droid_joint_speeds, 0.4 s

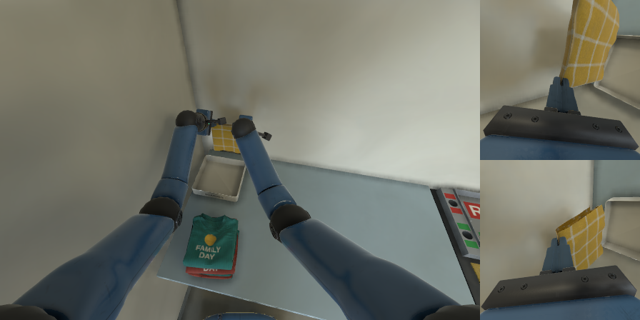R joints -20 41 62 -22 -57 -57, 799 -21 366, 77 -4 -64, -63 14 -77, 3. L joints -4 42 61 13 -54 77, 828 116 367, 73 -25 -64, -62 14 -77, 3. Torso joints 836. Base. Head 0 50. Camera 108 0 978, 64 0 -77, 0 -100 0

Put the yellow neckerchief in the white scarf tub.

[-0.04, 0.10, -0.23, -0.08, 0.22, 0.09, 1.00, 0.06, 0.05, -0.14, 0.05, 0.17, -0.08, 0.97, 0.000, 0.000, 0.000, 0.000, 0.00, 0.00]
